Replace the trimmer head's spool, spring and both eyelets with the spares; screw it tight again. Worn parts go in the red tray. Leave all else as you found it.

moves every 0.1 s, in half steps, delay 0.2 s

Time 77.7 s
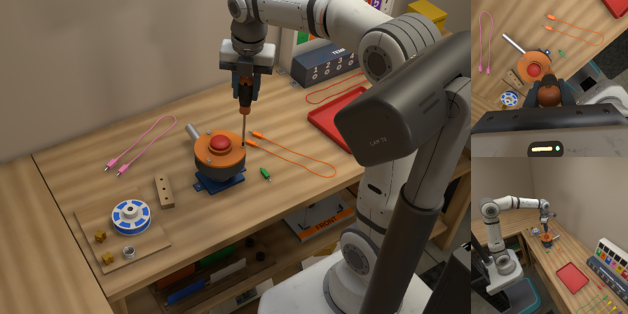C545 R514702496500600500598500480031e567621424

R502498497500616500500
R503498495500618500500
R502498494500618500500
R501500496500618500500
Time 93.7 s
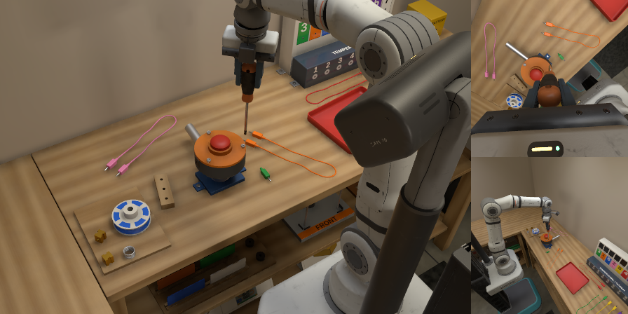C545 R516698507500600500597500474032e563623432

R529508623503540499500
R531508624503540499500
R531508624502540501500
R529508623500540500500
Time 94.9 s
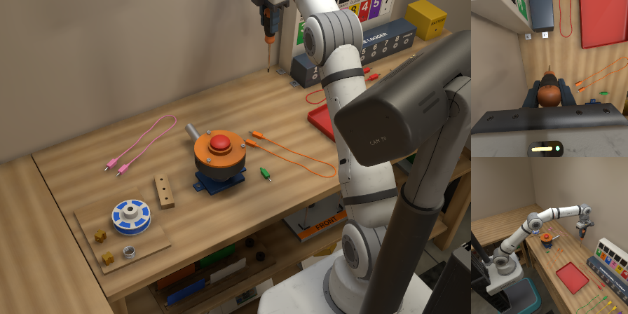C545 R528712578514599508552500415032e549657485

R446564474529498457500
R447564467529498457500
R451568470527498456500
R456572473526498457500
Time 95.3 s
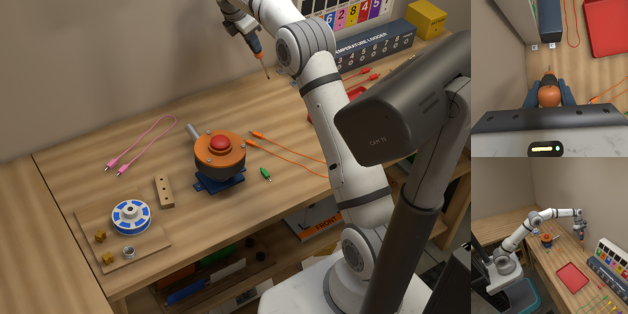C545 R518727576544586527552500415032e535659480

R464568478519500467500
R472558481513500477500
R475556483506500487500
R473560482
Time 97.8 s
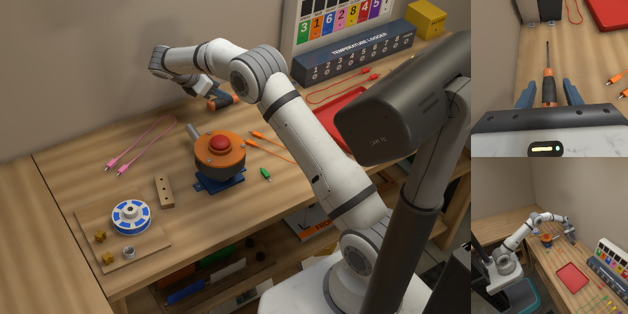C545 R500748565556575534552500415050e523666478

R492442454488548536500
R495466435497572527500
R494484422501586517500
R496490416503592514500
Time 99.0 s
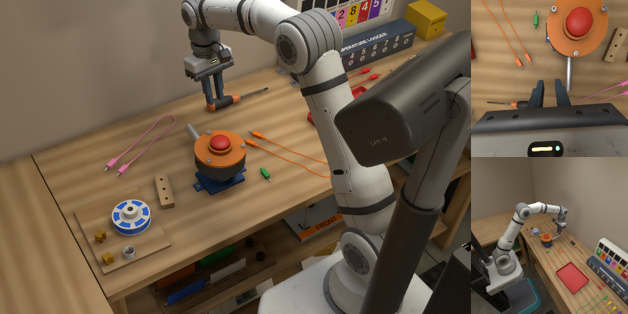C545 R495730522511598483411502454020e541639460

R494498422509596497500
R494498422511598495500
R496498423511596495500
R496498423512596496500
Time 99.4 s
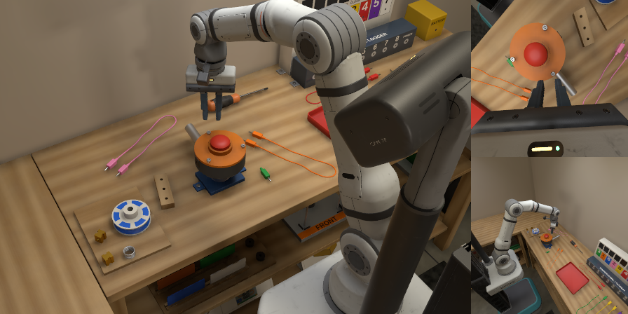C545 R494729505501599487403504523020e547630446

R498498427511594495500
R498498431511588495500
R498500448507566497500
R499500466504544498500
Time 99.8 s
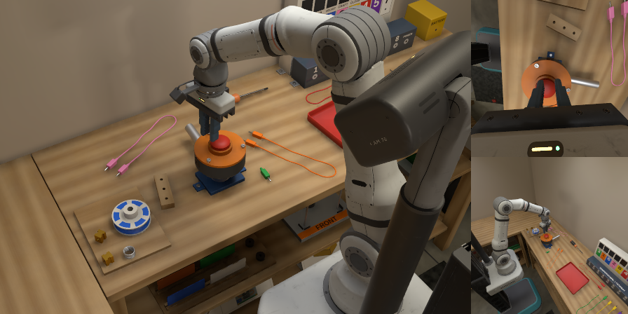C545 R493729489499600496441502580020e553625433

R500500486503522499500
hold
hold
hold
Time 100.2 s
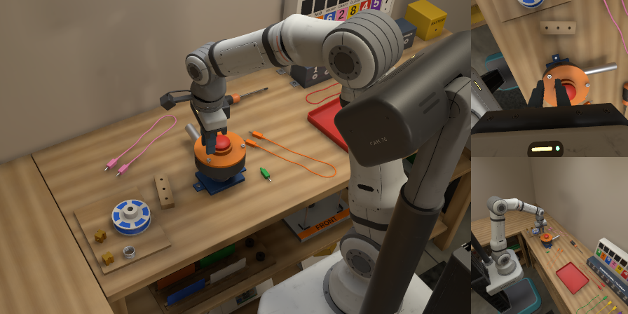C545 R493729483500600500465500594020e554624430

R500506500
R500512500
R502526501
R502536501
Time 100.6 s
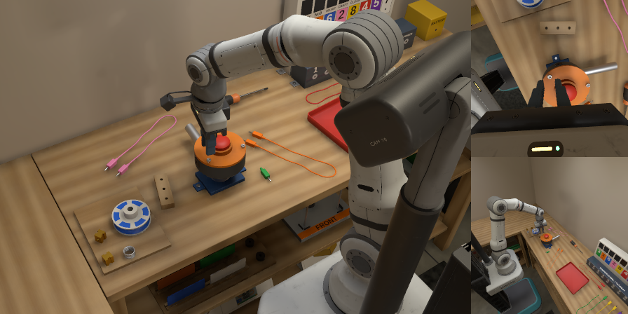C545 R493730483500600500465500594020e554624431

R503538499498502499500
R500532500
R500522500500500500500
R500512500
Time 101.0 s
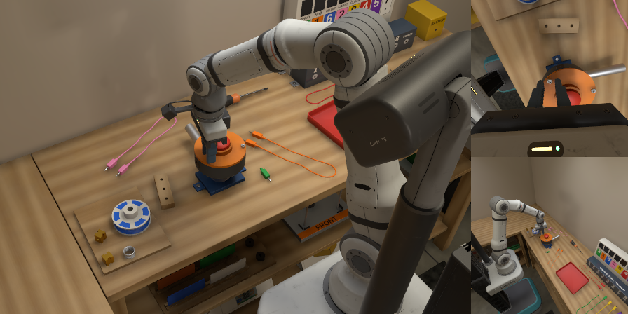C545 R494738483500600499466501594020e550625434

R501504498
hold
R500500500
R500500500500500500480
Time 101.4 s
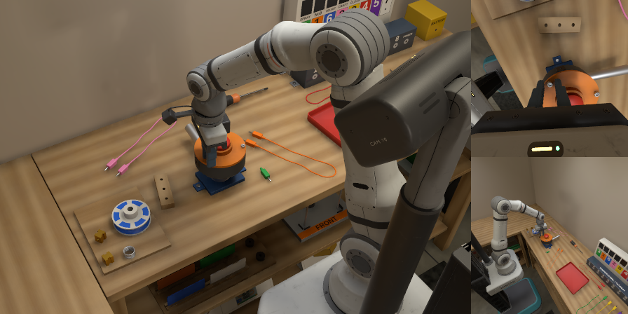C545 R494740483500600500465500594020e550626434

hold
hold
hold
hold
hold
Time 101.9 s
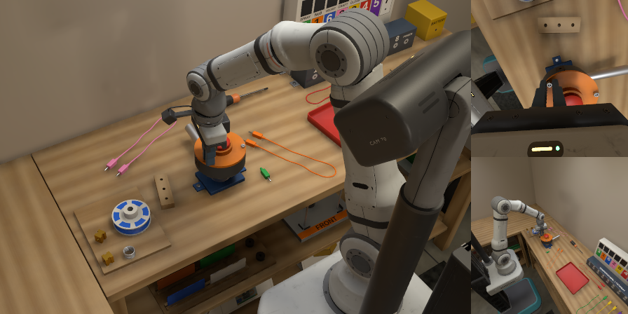C545 R493740483500600500465500594009e550626434

R501496498500452500500
R501494498500404500500
R501494498500382500500
R502494497501380498500
R502494497501380498500
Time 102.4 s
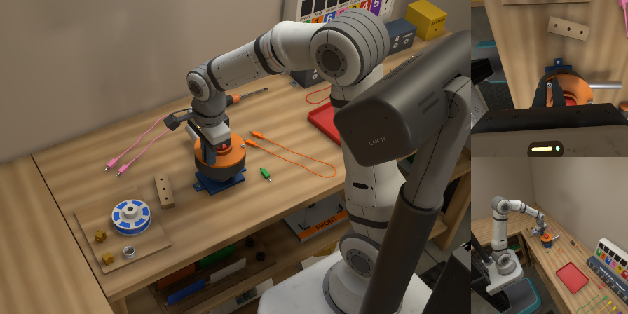C545 R493740483500600500429500570009e550626434

R502494497500382500500
R502494497498382499500
R502494497499380497500
R504494498501380498500
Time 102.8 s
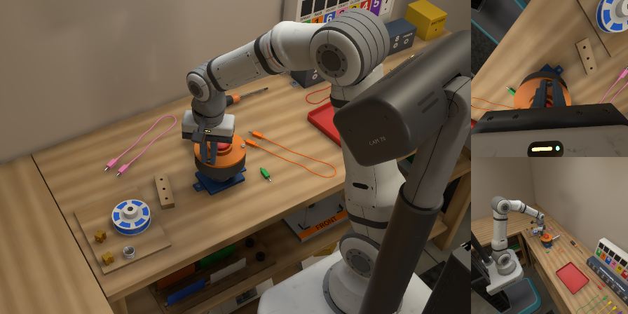C545 R493740483500600500400500491009e550626434

R504494498500380500500
R504494498500380500500
R504494498501380498500
R504496498501382498500
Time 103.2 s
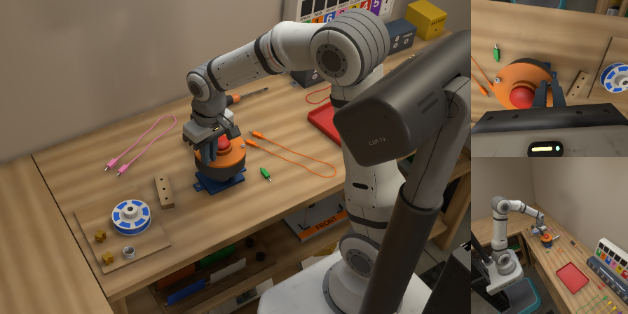C545 R493740483499600500443500418009e550626434

R502498501501382498500
R499500502501382498500
R499500502500382500500
R500500500500382500500
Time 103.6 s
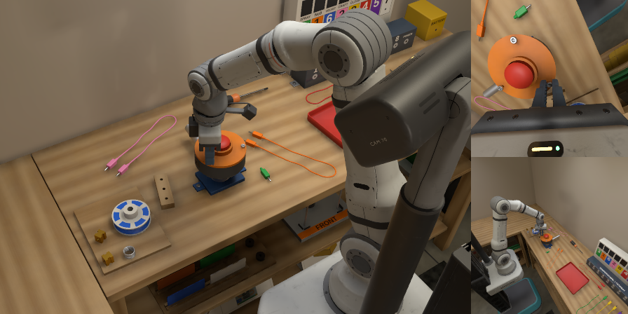C545 R494739483500600500526500403009e550625434

R500498500500390500500
R500498500500428500500
hold
hold
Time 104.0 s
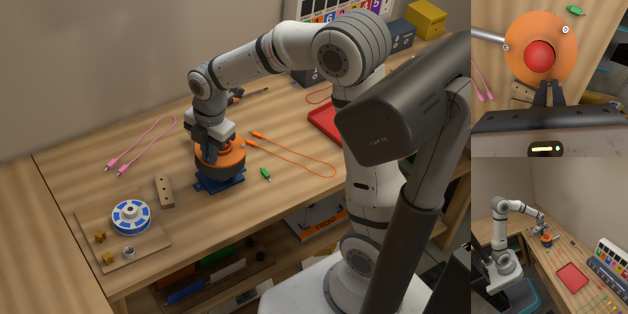C545 R494739483500600500588500452009e550626434

hold
R500498500
R500494500
R500488500
R498482499
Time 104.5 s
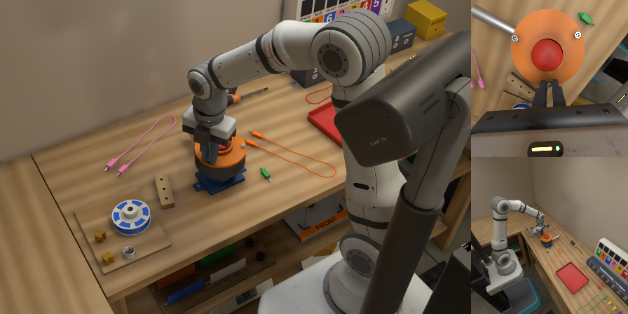C545 R494739483500600500590500456009e551625434

R491474496500510500500
R479474491500524500500
R458488484500550500500
R438508478500574500500
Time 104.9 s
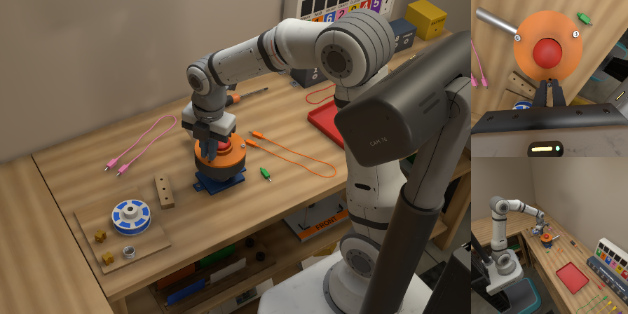C545 R492734483500600500588500452009e551625432

R427534476500592500500
R430556475500600500500
R436568477499598502500
R442570479499590502500
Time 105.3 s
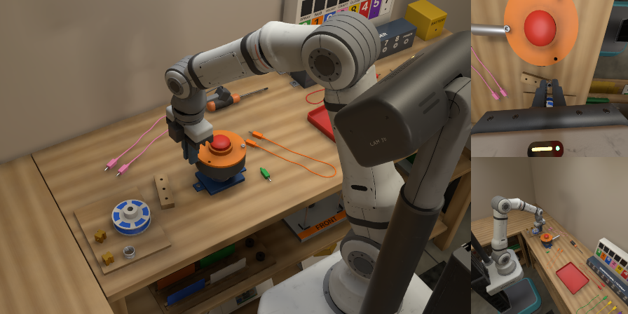C545 R480738478500600500548500412009e541629435

R458566484499568502500
R473560490501544503500
R489542495501522503500
R498526499
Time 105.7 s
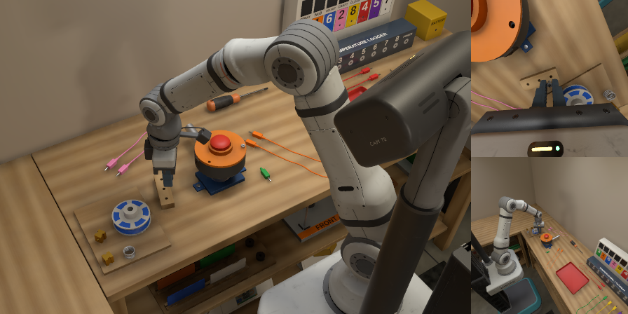C545 R469753474500600500493500400009e530635438

R500512500
hold
hold
R503498499
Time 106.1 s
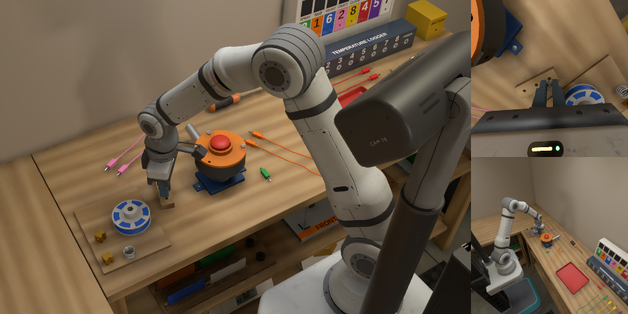C545 R468758474500600500487500401009e528637439

hold
R502502501
R502506501
R503508499
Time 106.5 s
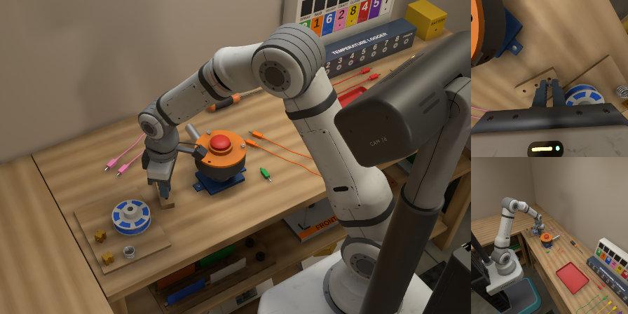C545 R468758474500600500487500401009e528636439

R501508498
R500508500
R500508500
R500506500
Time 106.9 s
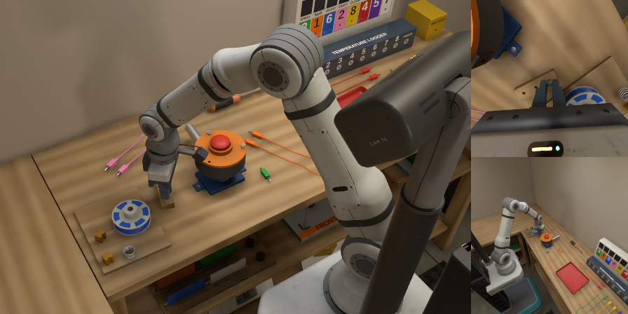C545 R468760474500600500487500401009e527637440

R500506500
R500508500
R500508500
R500508500
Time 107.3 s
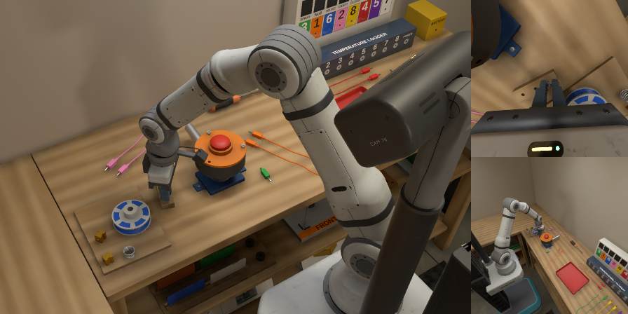C545 R468761474500600500487500401009e526638440

R500506500
R500504500
hold
hold
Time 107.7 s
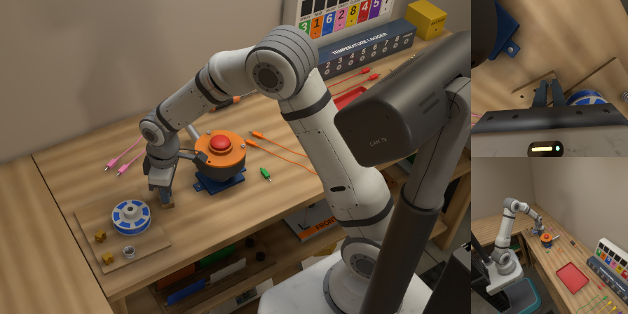C545 R468763474500600500487500401009e525638441

R500500500500500500510
hold
hold
hold
hold
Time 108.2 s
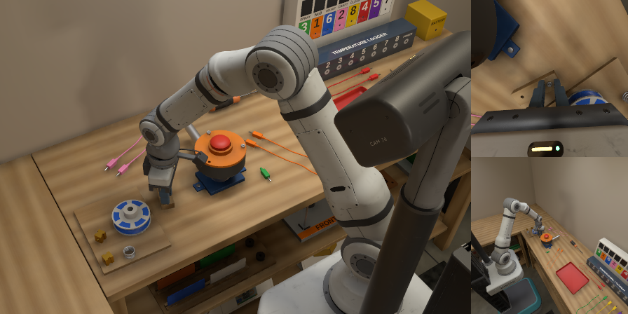C545 R468763474500600500487500401019e525638441

R501490498
R501478498
R502460504500510500500
R506446509500524500500
R514442519500550500500
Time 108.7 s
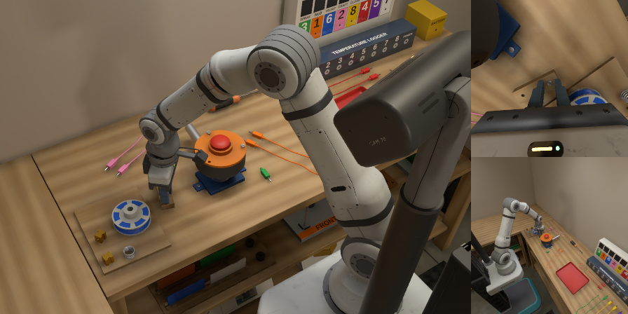C545 R469760474500600500487500401019e528637440

R522444529500576500500
R526448537498594499500
R528450538500602500500
R528452538500604500500
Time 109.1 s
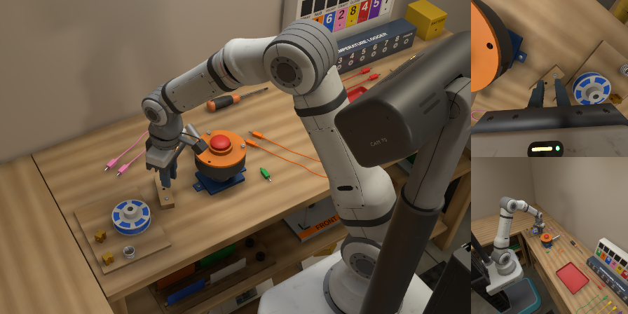C545 R472748478500600500446500416019e535632438

R530452539500604500500
R532458543500606500500
R534466546500606500500
R536474548500604500500
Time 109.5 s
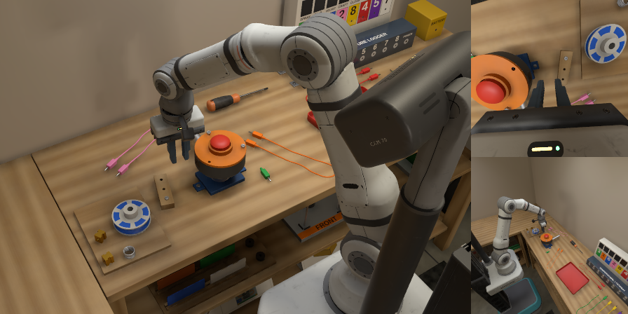C545 R478737487500600500403500476019e541630439

R538480551500604500500
R538486551500604500500
R539494550500604500500
R533508544500592500500
